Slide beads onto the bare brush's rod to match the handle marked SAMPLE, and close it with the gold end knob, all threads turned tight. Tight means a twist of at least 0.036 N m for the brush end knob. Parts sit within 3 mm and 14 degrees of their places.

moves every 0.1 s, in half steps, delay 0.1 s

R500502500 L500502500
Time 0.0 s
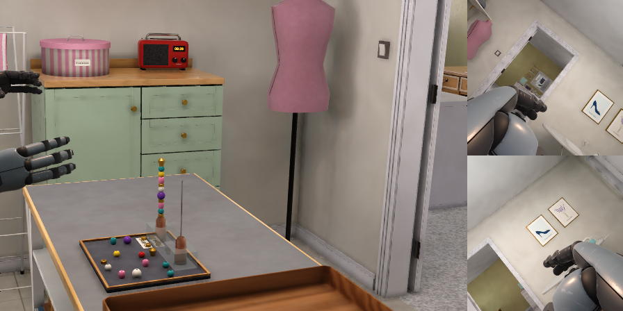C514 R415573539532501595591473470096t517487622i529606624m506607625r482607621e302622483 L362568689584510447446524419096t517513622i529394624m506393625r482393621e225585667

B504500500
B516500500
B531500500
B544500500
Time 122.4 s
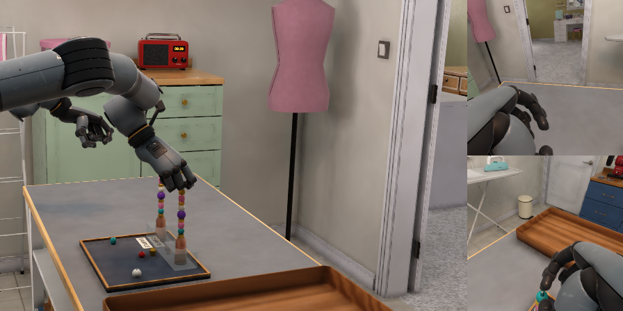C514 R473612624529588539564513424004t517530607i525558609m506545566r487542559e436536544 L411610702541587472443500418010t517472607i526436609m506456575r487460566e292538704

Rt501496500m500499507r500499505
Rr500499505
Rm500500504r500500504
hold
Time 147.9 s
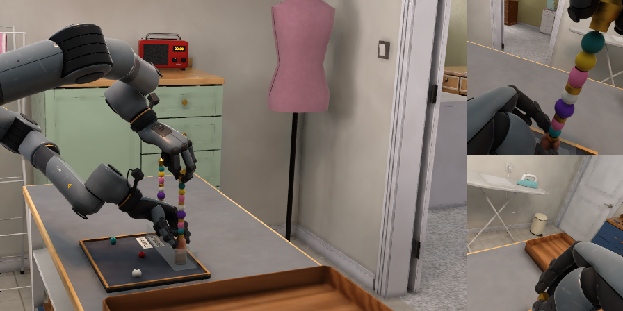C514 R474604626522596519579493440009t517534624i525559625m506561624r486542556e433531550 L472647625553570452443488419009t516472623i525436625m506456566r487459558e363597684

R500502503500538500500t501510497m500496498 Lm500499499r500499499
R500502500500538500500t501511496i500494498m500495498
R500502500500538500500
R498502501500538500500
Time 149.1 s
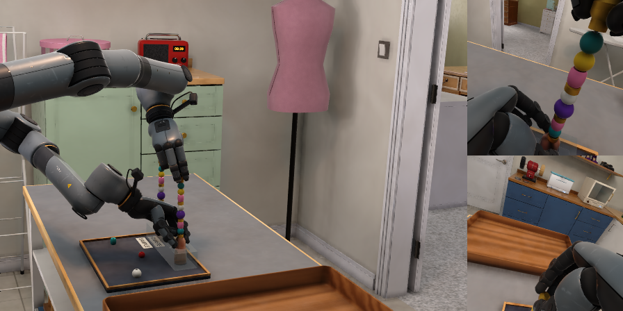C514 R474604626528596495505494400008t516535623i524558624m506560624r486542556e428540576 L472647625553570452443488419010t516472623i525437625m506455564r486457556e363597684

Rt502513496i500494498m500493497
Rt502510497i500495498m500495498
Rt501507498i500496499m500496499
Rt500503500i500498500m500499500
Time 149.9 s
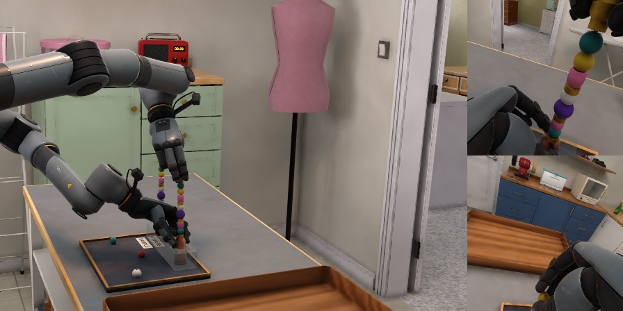C514 R474604626528596495501494400011t517533623i525560624m506562624r486542556e427541577 L472647625553570452443488419010t516472623i525437625m506455564r486457556e363597684

Rt500494500i501506500m500506500r500499502
Rt500492500i501508500m500508500r500499505
Rm500506500r500499505
Rm500502500r500499506
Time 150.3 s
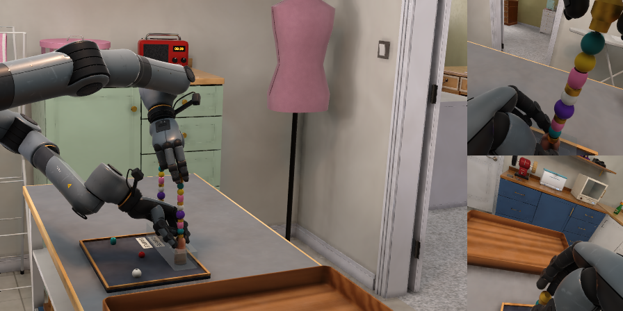C514 R474604626528596495501494400024t517527624i525566624m506569624r487541559e427541577 L472647625553570452443488419010t516472623i525437625m506455564r486457556e363597684

Rr500499505
Rr500499505
R500502500500500503500
R503500500502500516500
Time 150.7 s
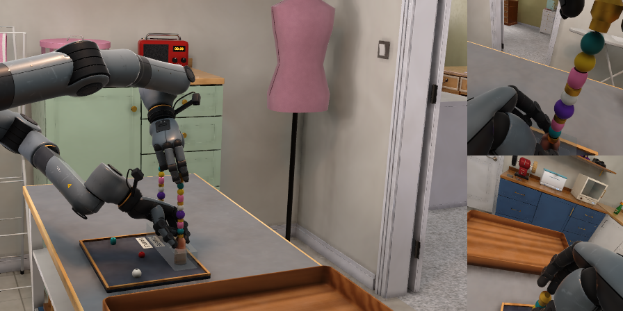C514 R474604626528596495501494400028t517525624i525569624m506569624r487540566e427541577 L472647625553570452443488419010t516472623i525437625m506455564r486457556e363597684

R504500499506500531500
R508502497509500537500
R508502497507494535500
R504502499502466522500
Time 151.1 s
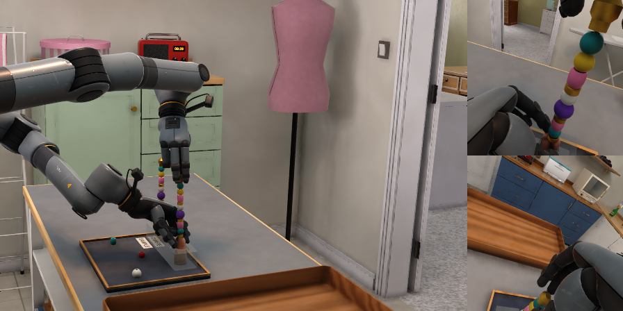C514 R474605626506600499503499400028t517525624i525569624m506569624r487540567e427544577 L472647625553570452443488419010t516472623i525437625m506455564r486457556e363597684

R501500502501434507500
R498498501500412500500 Lt503490498
R497498500502402499500
R499500498502398499500
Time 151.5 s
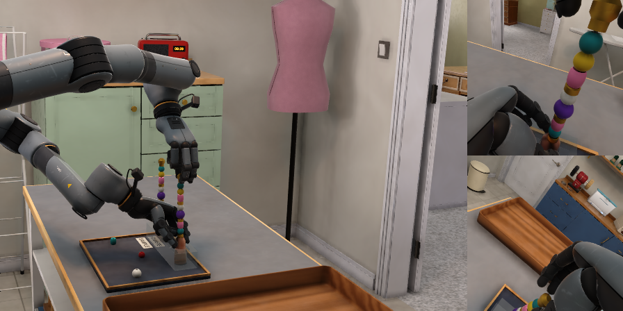C514 R474605626500600499553499415028t517525624i526569624m506569624r487540567e430538570 L471647625553570452443488419010t517472623i525437625m506455564r486457556e363597684

R500500500500398500500
R499500498501398502500
R499500498501398502500e504478405
R499502498500396500500
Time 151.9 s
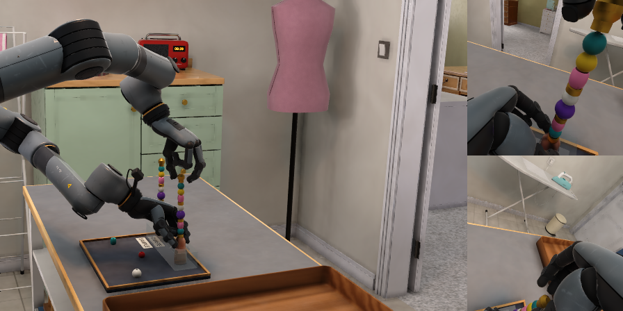C514 R474604626500600500597500478028t517525624i526569624m506569624r487540567e433529551 L472647625553570452443488419010t517472624i525437625m506455564r486457556e363597684

R499502498501398502500
R499502496501404502500
R500502497501408502500
R503502498501420502500
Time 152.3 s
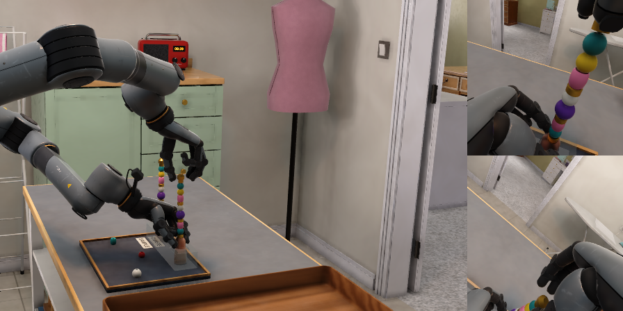C514 R474604626501600499586500552028t517525624i526569624m506569624r487540567e433530532 L472647625553570452443488419010t517472624i525437625m506455564r486457556e363597684

R503502498504438502500
R504502499504462502500
R502502499501486502500
hold
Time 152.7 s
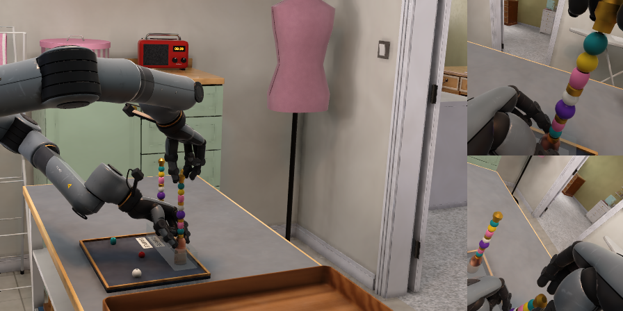C514 R474604625501600500559499581028t517525624i526569624m506569624r487540567e434538523 L472647625553570452443488419010t517472624i525437625m506455564r486457556e363597684

hold
R496500498
R492500496t500503500i500498500m500498500
Rt500509500i499492500m500492500
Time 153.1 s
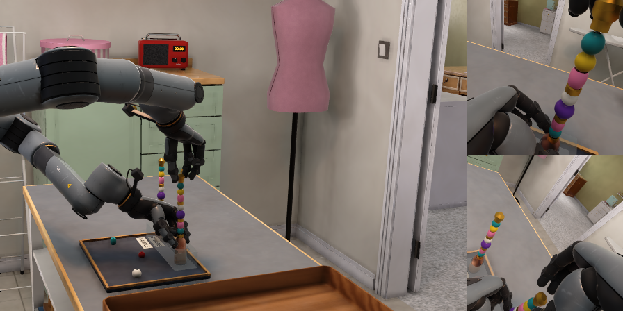C514 R473604625500600500559500581028t517525624i526569624m506569624r487540567e434538523 L472647625553570452443488419010t517472624i525437625m506455564r486457556e363597684

Rt500504500i500496500m500497500
Rt501506498i500497499m500497499r500500499
Rt500501500i500498500m500498500r500501500
Rt500503500i500496500m500496500r500500501
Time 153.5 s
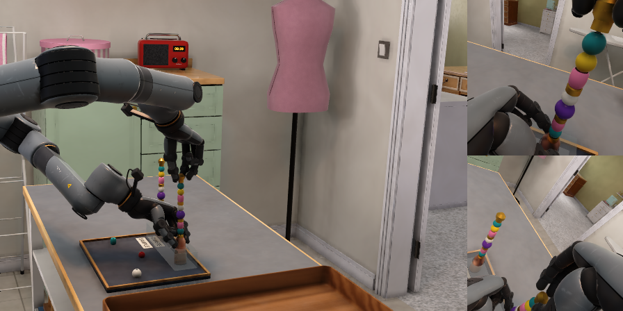C514 R473604625500600500559500581016t517531623i525563624m506564624r487540566e434538522 L472647625553570452443488419010t517472624i525437625m506455564r486457556e363597684

Rt500501501i500497501r500500501
Rt500503500i500496500m500496500
Rt500504499i500498499m500499499r500500499
Rt501509497i500496498m500497498r500500497
R500502500500502500500t501512496i500495498m500496498
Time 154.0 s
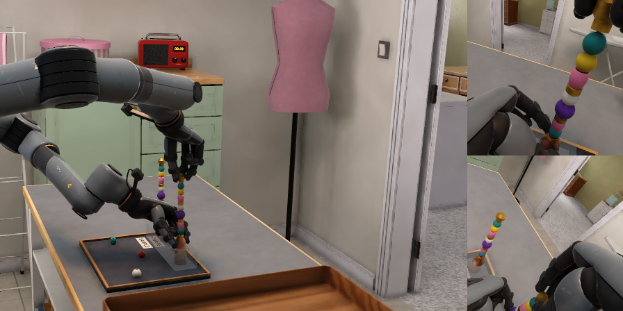C514 R473604625500600500559500581011t517533623i525560625m506560624r487540567e434538522 L472647625553570452443488419010t517472624i525437625m506455564r486457556e363597684

R500502500500520500500t501512496i500494498m500495498r500500497
R498500501500542500500t501512496i499493498m500494498r500500497e495464522
R497500502500564500500t502513496i499492498r500500497
R500500503499580498500t502516494i499491497m500492497r500500497
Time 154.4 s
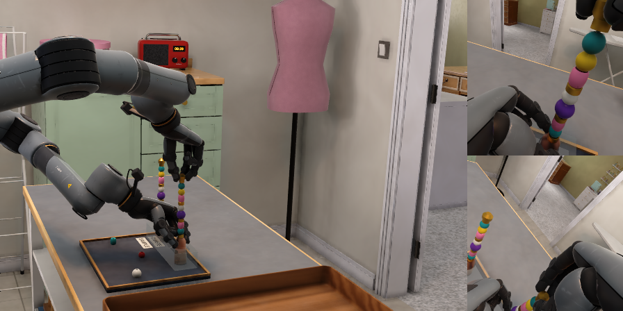C514 R473604625500600500575500566008t517535623i525560624m506560624r487540563e433534525 L472647625553570452443488419010t517472624i525437625m506455564r486457556e363597684

R500500503499590498500t503518494i499491497r500500497
R501500502499594498500i499490497m500492497
R503500500497594500500r500501497
R501500502497594500500
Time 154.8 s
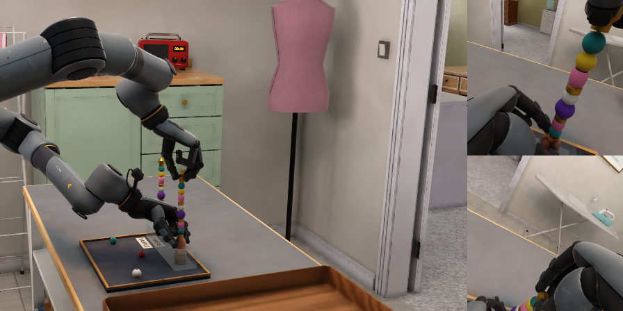C514 R473604625500600501600500504008t517535623i525559624m506559624r487540559e433528538 L472647625553570452443488419010t517472624i525437625m506455564r486457556e363597684

R498500501497594500500
R500500500497596500500t502515495i499492497m500493497r500501499e491516589
R500502500498596501500t502514495
R500502500500596500500m500494497r500501499
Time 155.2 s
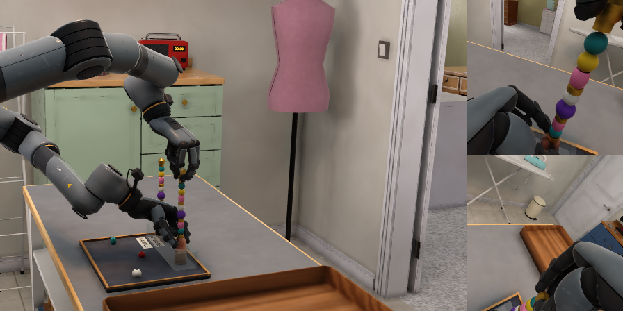C514 R474604625500600500578500438008t517535623i525559625m506559624r487542557e432530557 L472647625553570452443488419010t517472624i525437625m506455564r486457556e363597684

R499502498500594500500i499493497r500501499
R499502498498592501500t502513496
R499502498498584501500t502514495
R499502498498570501500
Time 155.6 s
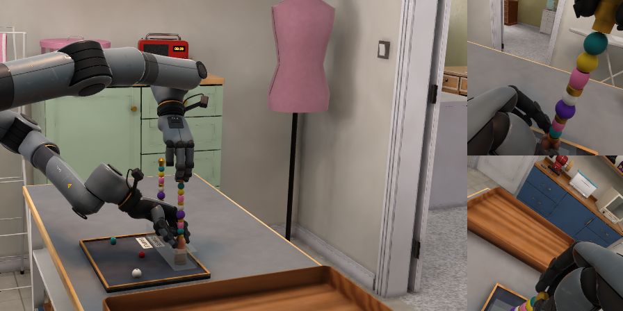C514 R474604625500600500518500402008t517535623i525559624m506559624r486543556e429540572 L472647625553570452443488419010t517472624i525437625m506455564r486457556e363597684

R502502499499550498500t502516494i499491497m500493497e481530541
R502500499m500492497
R500500500500504500500t503517494i499490497
hold
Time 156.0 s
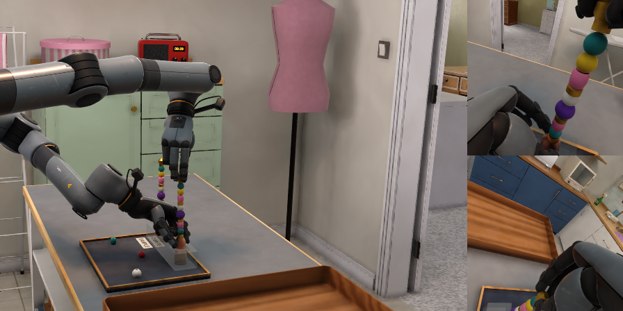C514 R474604625500600500488500401008t517535623i525560624m506560624r486543556e426547581 L472647625553570452443488419010t517473624i525437625m506455564r486457556e363597684

hold
Rt502516494
Rt501508497i500495498m500496498
Rt500501500i500501500m500500501
R500500500502482499500t500499500m500501500
R500500500502452499500t500499500i500502500m500502500
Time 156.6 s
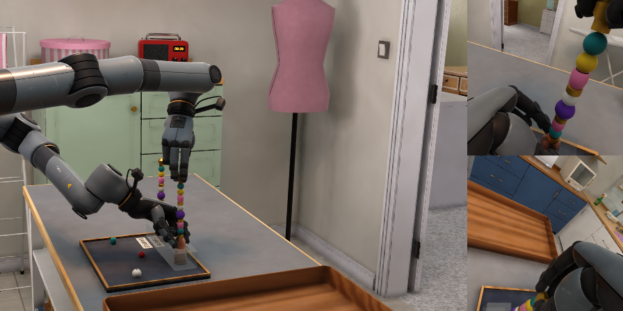C514 R474604625500600500488500401009t517534623i525560624m506560624r486543556e426547581 L472647625553570452443488419010t517473624i525437625m506455564r486457556e363597684

R499502498500428500500t500498500i500502500m500503500
R499502498500414500500t500498500i500503500m500503500
R498500501501408502500t500498500m500503500
R498498501501408502500m500501500
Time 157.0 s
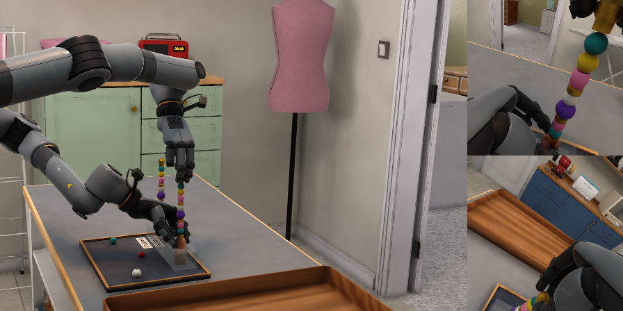C514 R474604625500600500537500407014t517532623i525562625m506563625r486543556e429536571 L472647625553570452443488419010t517473624i525437625m506455564r486457556e363597684

R497500500500408500500i500501500r500500501
R497500500500406500500t500499500i500501500r500498504e502460425
R497500500500406500500
R496500498501408502500m500501500r500499505
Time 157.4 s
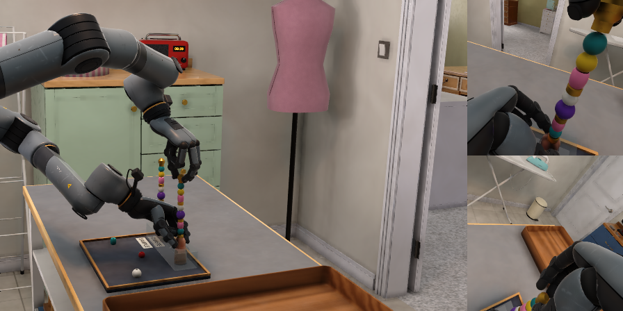C514 R474604625500600500589500455017t517531623i525564625m506564625r487542557e430526556 L472647625553570452443488419010t517473624i525437625m506455564r486457556e363597684

R496502498501408502500t500499500r500499505
R500502497501408502500
R500502497501410502500r500499503
R500502497503414500500r500500502e502526429 Lt502489497i499510497
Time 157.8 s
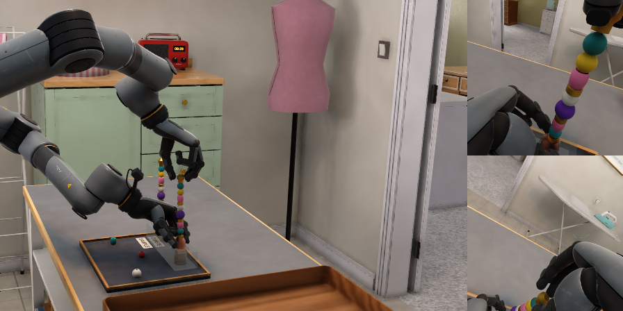C514 R473604625500600499597501525019t517530623i525565625m506565625r487540564e432525537 L472647625553570452443488419010t517473624i525437625m506455564r486457556e363597684

R499504498503420500500r500500502
R500502497501434502500
R503502498501454502500t500503501i500495500m500495500r500500501
R504502499501480502500
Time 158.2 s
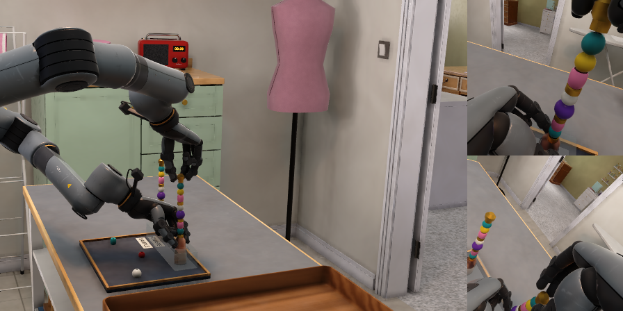C514 R472604625501600499566500575019t517529623i525565625m506565625r487540566e433532525 L472647625553570452443488419010t517472623i525437625m506455564r486457556e363597684

Rt500504500i500495500m500495500
R498502501i500498499m500499499
R497504500501510502500t501509497i500496498m500496498r500500499
R500504500500534500500t502516495i499492498m500493497r500500497
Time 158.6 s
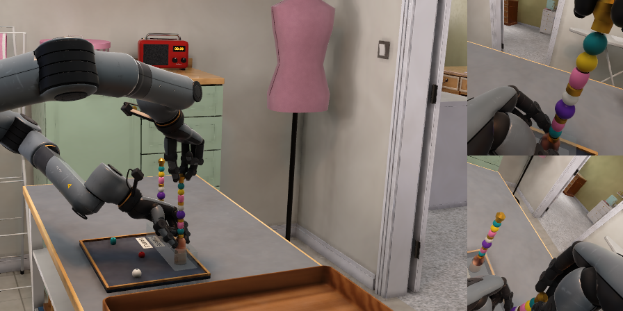C514 R473604625500600500559500581012t517532624i525560625m506560625r487540566e433535523 L472647625553570452443488419010t517472623i525437625m506455564r486457556e363597684

R498502501498556501500t502520493i499490497m500491496
R498502504498576501500m500491496r500500497
R500502503499588498500i499490496r500500497e492456570
R502500503499598498500t503517494i499491497
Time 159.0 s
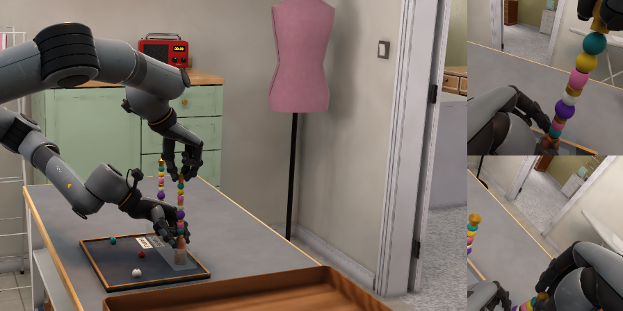C514 R472604625499600500585501553008t516535623i525559624m506559624r487540563e432528530 L472647625553570452443488419010t517472623i525437625m506455564r486457556e363597684

R504500502499606498500m500492497r500500497
R503502500497612500500t503516494i499492497r500500497
R502502499497612500500t502515495
R500502500497610500500m500493497r500501498
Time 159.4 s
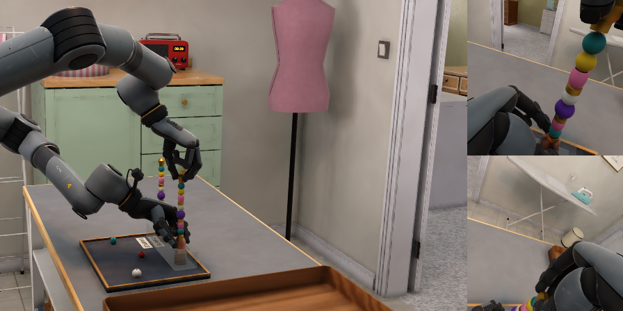C514 R473604625499600501598501478008t517535623i525559624m506559624r487540560e431525549 L472647625553570452443488419010t517472623i525437625m506455564r486457556e363597684

R500502500497610500500i499492497r500501498
R500502500497610500500t502514495
R502502499497608500500i499493498r500501499
R500502497498600501500t502514496
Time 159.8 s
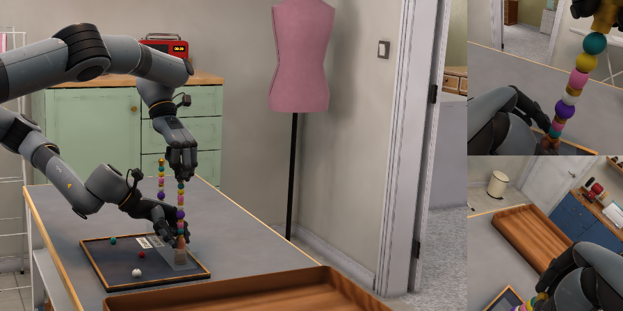C514 R474604625500600501549501413008t517534623i525559624m506559624r487541557e429534568 L472647625553570452443488419010t517472623i525437625m506455564r486457556e363597684

R499502498500586500500r500502499
R499502498500552500500
R499502498500518500500
R499502498t502512496m500494498
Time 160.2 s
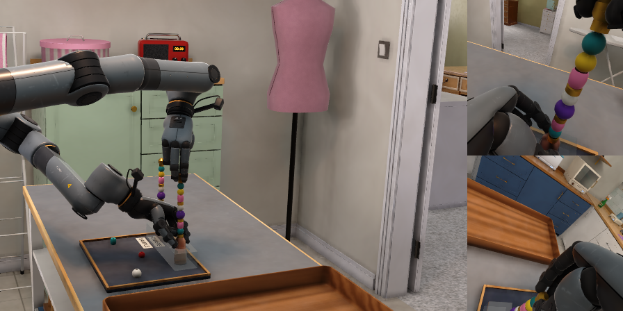C514 R474604625500600500490500401008t517534623i525559625m506559624r486543556e426546580 L472647625553570452443488419010t517472623i525437625m506455564r486457556e363597684

Rt501511497i500494498m500495498
Rt501509497i500495498m500496498
Rt500503499i500498499m500498499
R500502500498496501500t500499500i500501500m500500499
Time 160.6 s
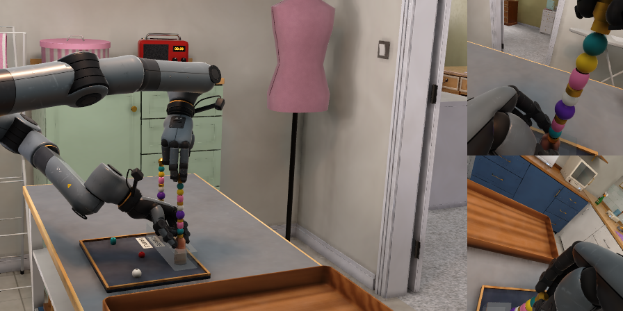C514 R474604625500600500489500401008t517534623i525559625m506559624r486543556e426546580 L472647625553570452443488419010t517472623i525437625m506455564r486457556e363597684

R500502500498466501500t500499500i500501500m500501500
R501502502500432500500t500499500i500502500m500502500
R500500500502410499500t500498500i500502500m500503500e512426442
R497500500502398499500t500497500i500504500m500504500
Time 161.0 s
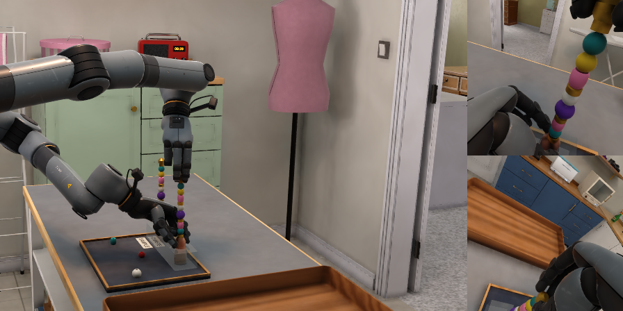C514 R474604625500600500515500401012t517532623i525561624m506561624r486543556e428541576 L472647625553570452443488419010t517472623i525437625m506455564r486457556e363597684

R497500500500392500500t500497500
R496500501500392500500
R496500501500392500500r500500501
R497500500501392502500r500499502
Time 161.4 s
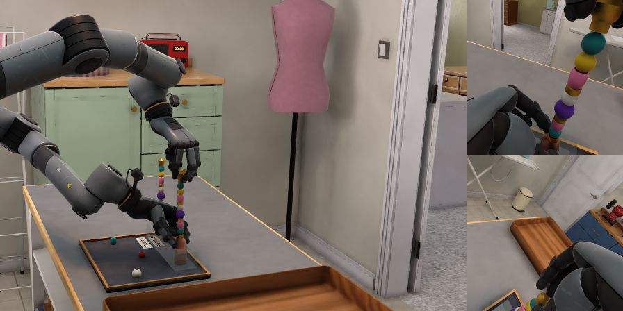C514 R474604625500600500582499442019t516529624i525564625m506564624r486543556e430527560 L472647625553570452443488419010t517472623i525437625m506455564r486457556e363597684

R499502498501392502500r500498506
R498502497501394502500r500497507e503502403
R498502497501400502500r500498507
R499502498501406502500r500499505
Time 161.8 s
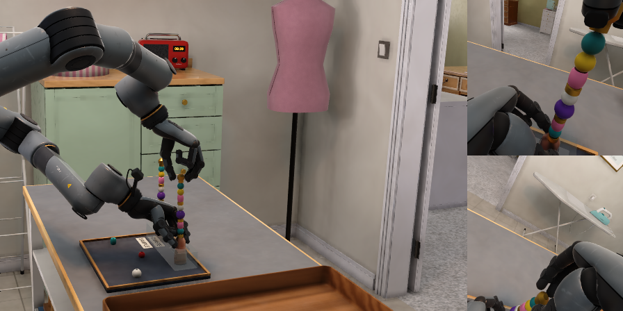C514 R473604625500600499598500521019t516529623i525564625m506564624r487541561e431524539 L472647625553570452443488419010t517472623i525437625m506455564r486457556e363597684

R502502499501416502500
R503502498503432500500
R503504498503456500500t500505500i500495500m500496500r500500501
R502504499501480502500
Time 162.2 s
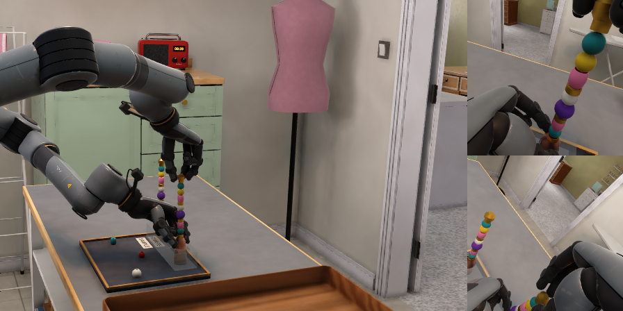C514 R472604625501600500566500575019t516529623i525564625m506564624r487540566e432532525 L472647625553570452443488419010t517472623i525437625m506455564r486457556e363597684

Rm500496500
R500502500501502502500i500499500m500499500
R500502500501516502500t501508498i500496499m500497499r500500498
R500502500500538500500t502516494i499493497m500493497r500500497
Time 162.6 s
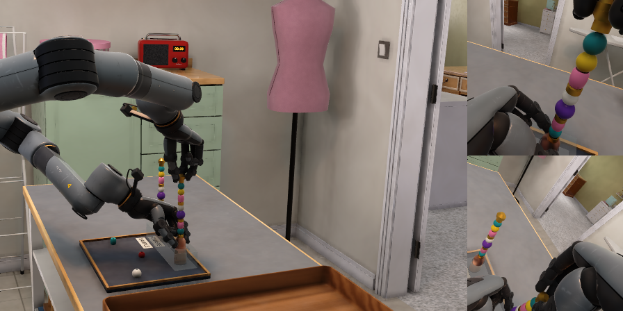C514 R473604625501600500559499581012t516532624i525560625m506561625r487540567e433535523 L472647625553570452443488419010t517472623i525437625m506455564r486457556e363597684

R498502501498560501500t502519493i499491497m500491496e492452542
R498500504498578501500r500500497
R499500506499590498500t502517494i499490497m500490496r500500497
R502500503499600498500t502518494
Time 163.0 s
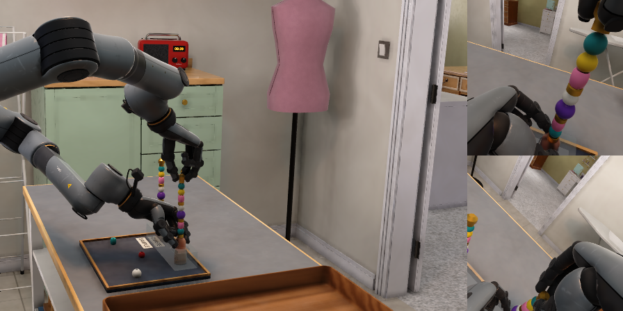C514 R473605625499600500587501550008t517535623i525559624m506560624r487540564e431526531 L472647625553570452443488419010t517472623i525437625m506455564r486457556e363597684

R503500500499608498500r500500497
R503500500497610500500t502517494i499491497m500491496
R501500502497610500500t502516494i499492497m500492496r500500497e491516604
R498500501497612500500t502515495i499493497m500492497r500501497
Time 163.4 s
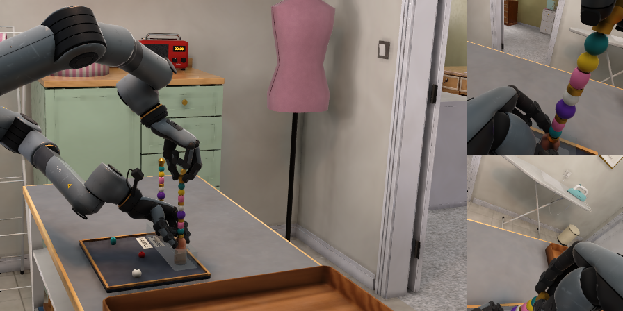C514 R473604625500600501597501474007t516535623i525559624m506560624r487540560e431524550 L472647625553570452443488419010t517472623i525437625m506455564r486457556e363597684

R498500501497612500500t502513496m500493497
R500502500497610500500i500494498
R500502497498606501500r500501499
R500502497500596500500r500502499
